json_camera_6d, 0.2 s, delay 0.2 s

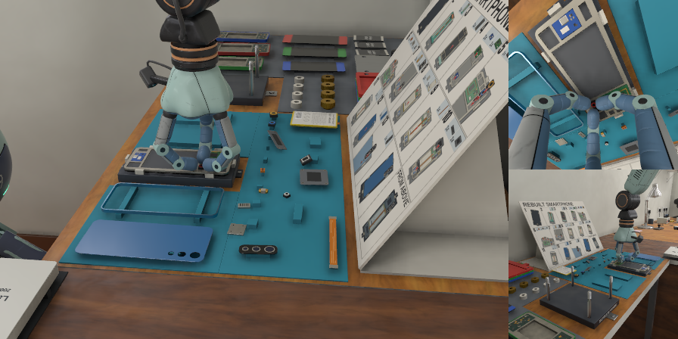R -74 -3 808, 1 88 47, 92 -20 35, 10, tips 0 -13 132, 11 7 132, -12 7 132. Base. Camera 399, 0 -88 -47
{"arm": {"position": [-0.074, -0.003, 0.808], "rotation": [-0.400, -0.431, 0.809, 0.916, -0.197, 0.349], "gripper": 0.010, "thumb": [0.000, -0.013, 0.132], "index": [0.011, 0.007, 0.132], "middle": [-0.012, 0.007, 0.132]}, "base": [0.000, 0.000, 0.000]}

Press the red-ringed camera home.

{"arm": {"position": [-0.073, -0.010, 0.805], "rotation": [-0.400, -0.431, 0.809, 0.916, -0.197, 0.349], "gripper": 0.011, "thumb": [0.000, -0.013, 0.132], "index": [0.012, 0.007, 0.133], "middle": [-0.012, 0.007, 0.133]}, "base": [0.000, 0.000, 0.000]}
